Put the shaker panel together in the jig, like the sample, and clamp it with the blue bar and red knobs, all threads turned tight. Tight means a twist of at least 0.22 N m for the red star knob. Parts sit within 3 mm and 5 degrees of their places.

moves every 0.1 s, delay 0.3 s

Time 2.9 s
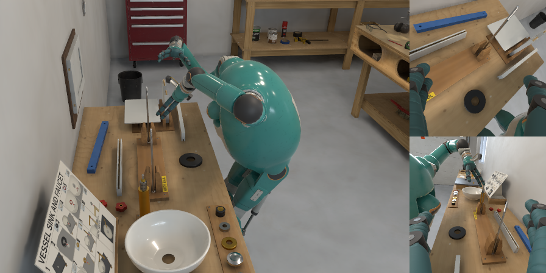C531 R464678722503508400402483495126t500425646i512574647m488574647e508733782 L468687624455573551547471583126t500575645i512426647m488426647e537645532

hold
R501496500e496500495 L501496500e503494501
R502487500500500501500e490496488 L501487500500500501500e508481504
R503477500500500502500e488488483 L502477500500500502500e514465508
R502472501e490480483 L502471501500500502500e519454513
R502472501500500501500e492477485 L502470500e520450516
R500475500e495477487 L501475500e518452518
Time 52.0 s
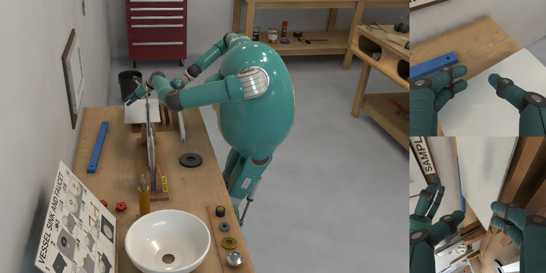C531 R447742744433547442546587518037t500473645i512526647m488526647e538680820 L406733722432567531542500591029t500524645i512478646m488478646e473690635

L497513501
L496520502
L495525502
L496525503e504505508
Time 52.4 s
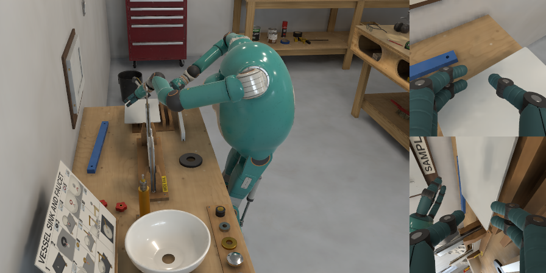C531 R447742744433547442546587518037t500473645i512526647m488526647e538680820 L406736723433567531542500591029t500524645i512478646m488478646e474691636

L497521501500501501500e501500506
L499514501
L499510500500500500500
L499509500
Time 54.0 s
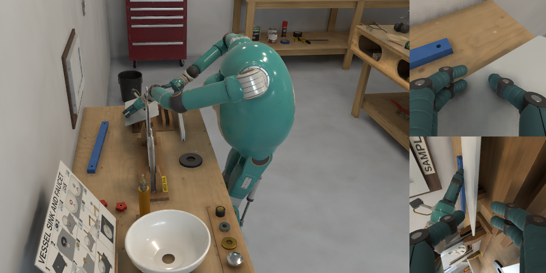C531 R445743743433547442546587518031t500476644i512523646m488523646e535682819 L403751724432567531542501591029t500524645i512478646m488477647e477695641

R489505495t500504500i500495500m500496500
R495502498t500504500i500495500m500495500 Lm500498501
Rt500504500i500495500m500495500 L500500500
Rt500504500i500495500m500495500 L500497500
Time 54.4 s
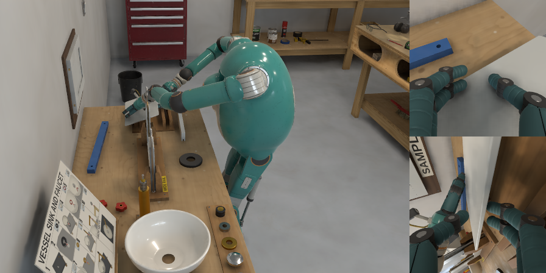C531 R437746740434547442546587519021t500480645i512518647m488519647e528686817 L403751724432567531542501591029t500524645i512478646m488477646e477695641

Rt500504500i500495500m500495500 L500493499
R500499500499500500500t500504500i500499500m500495500 L502484496
Rt500504501m500494500 L504476493m500501499
Rt500504501m500499500 L506471489
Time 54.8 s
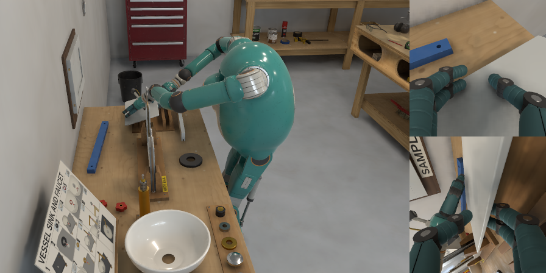C531 R436746740434548442546587519011t500485645i512513647m488514647e527686817 L403750724432567531542501591030t500524645i512478646m488476647e476694641

Rt500505500 L508470486
Rt500506500 L507476488
Rt500508497i500493498m500491497 L505484491
Rt500516491i500485494m500482493 L503493496
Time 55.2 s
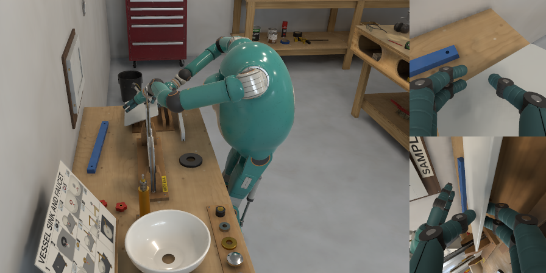C531 R436746740434547441546587518005t500490646i512513647m488512648e527686817 L406738719432567531542501591029t500524645i512478646m488477646e473689632

Rt500524483i500478489m500475487
Rt500524484m500476488
Rt500525484i500479490m500476488
R500499500 L500499500t500505500i500495500m500496500
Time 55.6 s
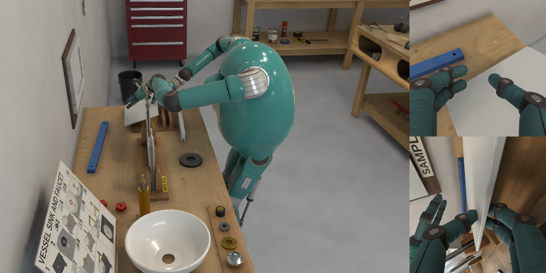C531 R436746740434547441546587518000t500494644i512510646m488510647e527686817 L407734717432567531542500591029t500524645i512478646m488477646e472688628

R498495500499501498500t500524485 L503492499t500513500i500486500m500487500
R495489499498502497500 L507483497t500521500i500479500m500479500
R491480498496502494500 L512470495t500525500i500475500m500475500
R487474497495502491500 L516460492t500524500i500473500m500473500
R486473497497502489500 L518460491t500519500i500479500m500480500
R487477498500502488500e476462496 L517466491500501500500t500512500
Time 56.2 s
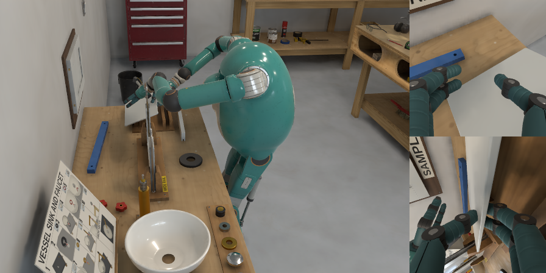C531 R435743740435548442549586515000t500493644i512510646m488510647e524682817 L410729716432567531542501591061t500540646i512462647m488462647e470684626

R486479499502502488500 L517469491501501501500
R485479498502501486500 L518467489
R483477497502500484500 L520466487500501501500m500499500
R481475496502500482500 L522463485501502501500
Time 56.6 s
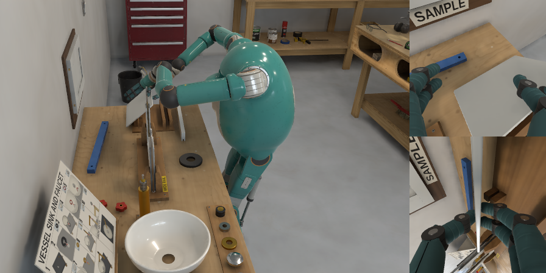C531 R429733739442557442563577512000t500493645i512510646m488509646e514666816 L417713712432566532543501590107t500563646i512438647m488438647e468677619

R480474495503500480500 L525461483501502502500
R478473495503500479500t500526484m500479490 L526459481501502502500
R476473495503500479500 L526460480501502502500
R475473495503500480500 L526461479501502502500
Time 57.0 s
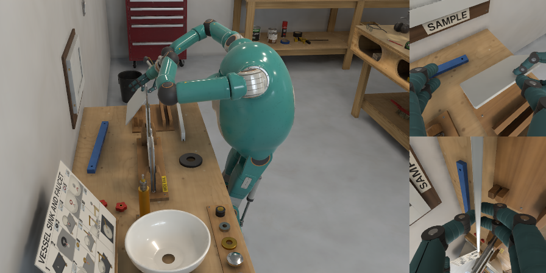C531 R422724738457572445580558514000t500492645i512510646m488509646e504661812 L426697706432564534545500589110t500564646i512437647m488437647e468670611

R475474495504500480500 L526461478501502502500
R476474494504500481500 L526462476501502501500
R478474493503500483500 L526463475501502501500
R484474487503500487500 L526463474501502502500
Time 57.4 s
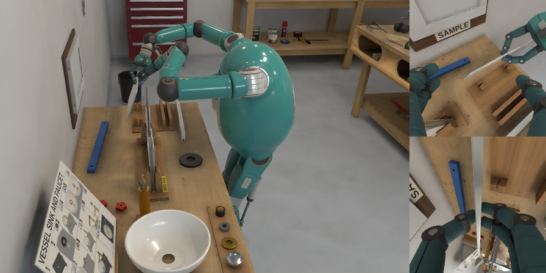C531 R412712736482584448594531516000t500493645i512510646m488509646e486661800 L438680697430561537547500588110t500564646i512437647m488437647e469661602

R491474478503500491500 L526464473501502502500
R499476466 L526465472501502502500
R506479458502500498500 L526466470501502502500
R509482452502500499500 L526466469501502502500
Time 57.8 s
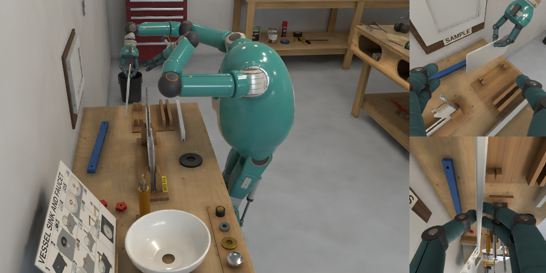C531 R404701731502588452598508518000t500493645i512510646m488509646e472656783 L449664686430558541550500587110t500564646i512437647m488437647e472652592

R510484449 L526467468501502502500
R511486449501500500500 L525469467501502502500
R512486450501500500500 L525470466501502502500
R512486449502500500500 L525471464502502502500e526494470
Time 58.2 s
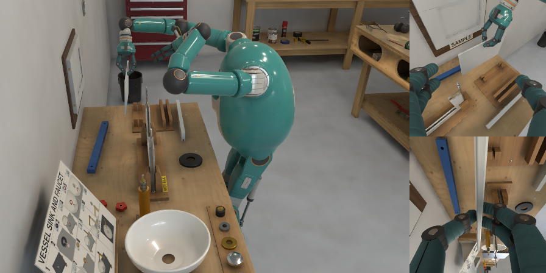C531 R407692713504589455598504518000t500493645i512510646m488509647e468652774 L460649673429555544553500585110t500564646i512437647m488437647e479644580

R513486449 L524473463e527498470
R514486449501500499500 L523475461501502501500e530501470
R514485450501500499500 L524475460501502502500e531504470
R515486451502500499500 L523479459501502502500
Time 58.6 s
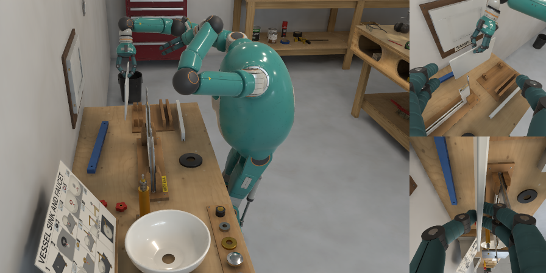C531 R411687691504590457598504518000t500493645i512510646m488509647e464648763 L471637658429552547555500583110t500564646i512437647m488437647e490641567

R515483451 L522480458501502502500
R516482452501500500500 L522483456501502502500e534517475
R518484452501500500500 L522486455501502502500e535521476
R520482453502500500500 L521490453501502502500e534524479
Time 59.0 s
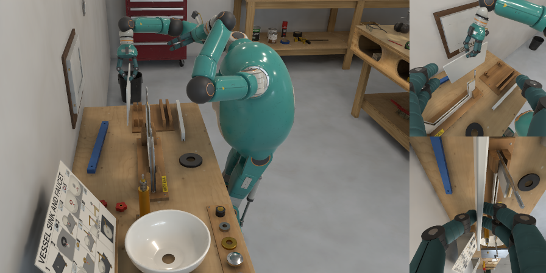C531 R418681670506591460598502518000t500493645i512510646m488509647e461643747 L481627641429549550557501582110t500564646i512437647m488437647e504644555

R520482454 L519495452501502501500e530528483
R522480456501500499500 L518502452501501501500e526532487
R525476459501500500500 L517507452501501501500e523534490
R529479464502500499500 L515517455e522540492
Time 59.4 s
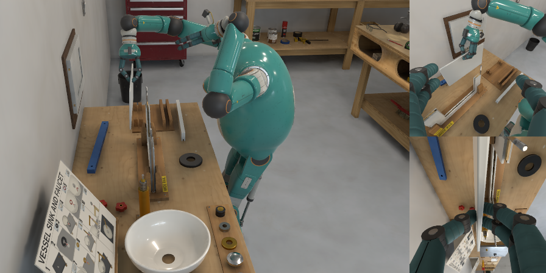C531 R425674649506592462598502518000t500493645i512510646m488509647e463637730 L490621621429546553560501580110t500564646i512437647m488437647e517655546

R531481470 L513527458500500500500e521545496
R528483480 L510534465e523548499
R522491490 L507541474e527552502
R513498496 L504537484e527544504
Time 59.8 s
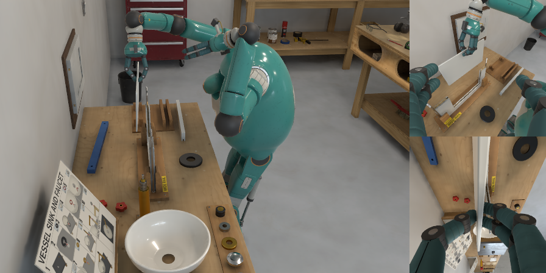C531 R436665632507593464598500518000t500493645i512510646m488509647e468631715 L497626602429544555562501579110t500564646i512437647m488437647e527671543

L502526491e524530504
L501515495e515516503
hold
R500499501501500500500t500526483i500481491m500478489
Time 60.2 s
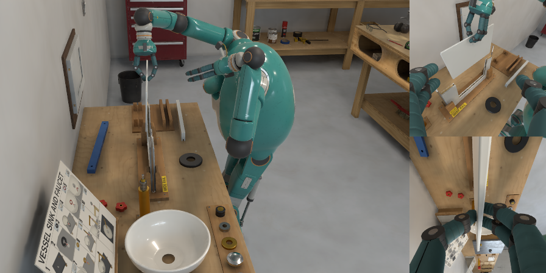C531 R444661628506593464598500518000t500493645i512510646m488509647e469628715 L500641592429544555561501579110t500564646i512437647m488437647e538690544

hold
R500499500
R500500500500499500500
R500501500500498499500
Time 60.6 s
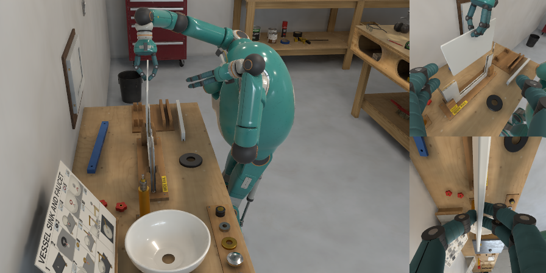C531 R444661628506593465598500518000t500493645i512510646m488509647e469629714 L500644591429544555561501579110t500564646i512437647m488437647e539691544

R499502500501498498500
R499503499501497497500
R499503499501497497500
R499502500501498498500
